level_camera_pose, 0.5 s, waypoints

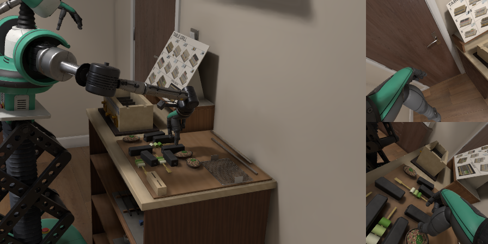R -8 635 1548, 0 100 -1, -38 1 93, 30, tips 15 15 125, 15 77 126, 6 44 74, -10 40 66, -21 39 60. L -573 336 2268, 0 100 0, -85 0 -53, 96, tips 15 12 123, 21 -106 124, 4 -106 125, -13 -107 122, -28 -104 102. Base. Camera 1525, 2 34 94, 100 -5 0
R498659637500600499462501593030t500500500i500500500m500500500r500500500l500500500 L357584817500600500415500447096t500500500i500500500m500500500r500500500l500500500 B500500500

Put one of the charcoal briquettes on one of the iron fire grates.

R498663637499600500462500593018t500508499i501493500r500500499l500500499
